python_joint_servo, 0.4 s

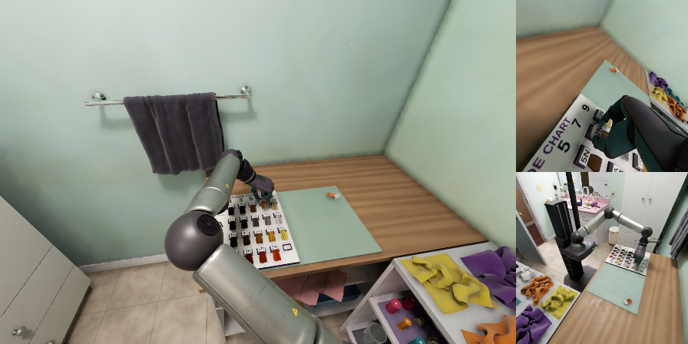R joints -53 60 -65 71 16 74 86, 612 84 59, 0 0 -100, 9 -100 0, 9, tips 15 29 124, 15 62 125, 7 45 63, -10 43 56, -22 42 51. Torso joints 520. Base. Camera 29 149 639, 79 -6 -61, -7 -100 0
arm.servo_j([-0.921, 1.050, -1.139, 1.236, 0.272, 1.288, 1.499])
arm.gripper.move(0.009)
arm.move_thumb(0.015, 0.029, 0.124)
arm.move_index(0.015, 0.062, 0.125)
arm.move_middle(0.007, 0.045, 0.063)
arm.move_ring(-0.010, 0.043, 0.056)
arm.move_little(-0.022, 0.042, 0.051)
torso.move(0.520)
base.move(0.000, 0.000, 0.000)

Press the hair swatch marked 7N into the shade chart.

arm.servo_j([-0.916, 1.055, -1.135, 1.236, 0.277, 1.285, 1.504])
arm.gripper.move(0.000)
arm.move_thumb(0.016, 0.044, 0.119)
arm.move_index(0.017, 0.047, 0.120)
arm.move_middle(0.007, 0.044, 0.063)
arm.move_ring(-0.010, 0.044, 0.056)
